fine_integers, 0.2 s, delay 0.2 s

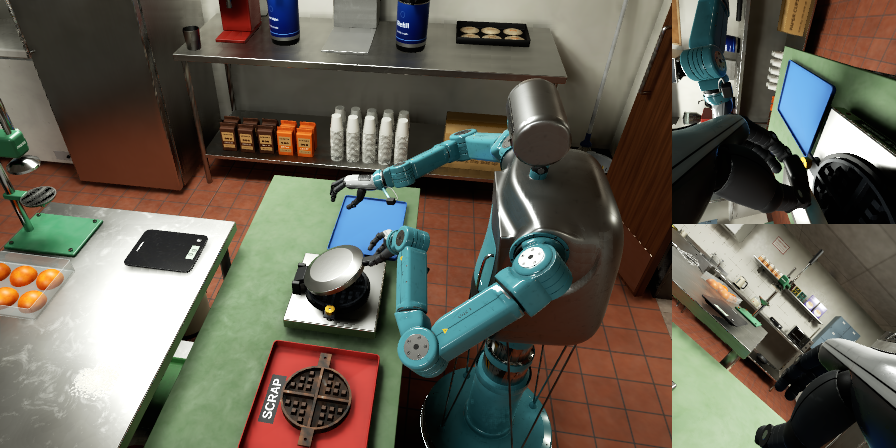R 571 -258 184, 50 0 -86, 86 0 50, 42, tips 16 18 125, 21 75 126, 4 75 125. L 436 -1 195, 60 0 -80, -1 100 0, 29, tips 18 -29 127, 25 -66 125, 4 -80 125. Base. Camera 328 1083 1221, 15 -75 -64, -98 -18 -2
57148,-25776,18361,19207,19305,5190,4191,1551,1842,12472,2128,7529,12567,416,7538,12538,43642,-98,19511,-73,25031,26,2883,1847,-2935,12723,2533,-6605,12473,398,-8031,12535,0,0,0

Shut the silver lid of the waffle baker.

57156,-25843,18334,19211,19300,5194,4171,1543,1855,12472,2131,7522,12570,419,7576,12528,41288,-393,13268,37,25510,-2,1385,2192,-5885,11794,2162,-4764,11828,402,-8037,12531,4,3,3
